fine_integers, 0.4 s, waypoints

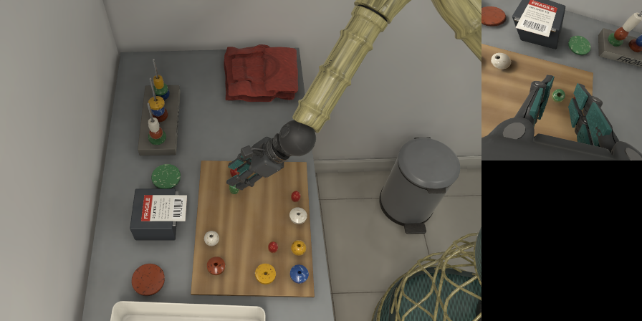R 826 -86 97, 61 6 -79, 11 -99 0, 40. Base. Camera 688 596 1234, 10 -54 -84, -98 -18 -1
82555,-8591,9661,-29378,-1574,-10062,3967,0,0,0

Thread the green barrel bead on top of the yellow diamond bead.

84650,-8372,4248,-29378,-1571,-10057,3967,23,2,0
